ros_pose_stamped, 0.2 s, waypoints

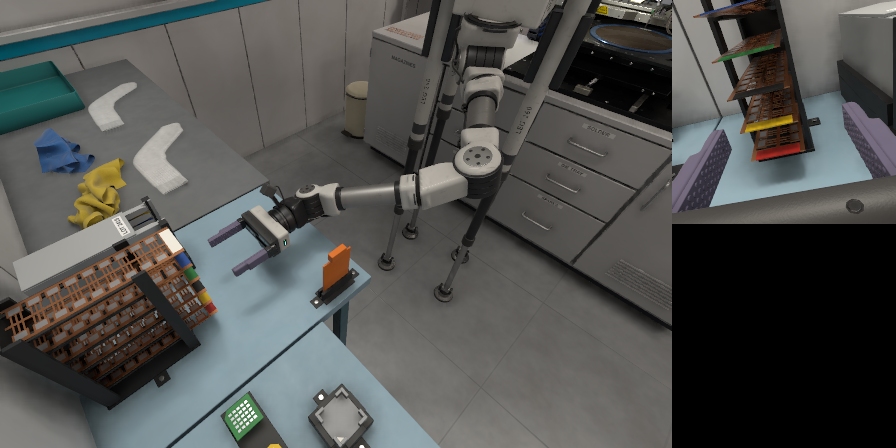R 962 -220 980, 97 -24 -3, -24 -97 -1, 88. Base. Camera 1168 184 1519, -56 -37 -74, -56 83 1
pose: {position: {x: 0.9616, y: -0.2203, z: 0.9797}, orientation: {x: 0.711, y: -0.088, z: 0.693, w: 0.079}}
gripper: {position: 0.0880}
base: {forward: 0.0000, left: 0.0000, turn_left: 0.000}

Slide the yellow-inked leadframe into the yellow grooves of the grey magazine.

pose: {position: {x: 1.0024, y: -0.2103, z: 0.9567}, orientation: {x: 0.711, y: -0.088, z: 0.693, w: 0.079}}
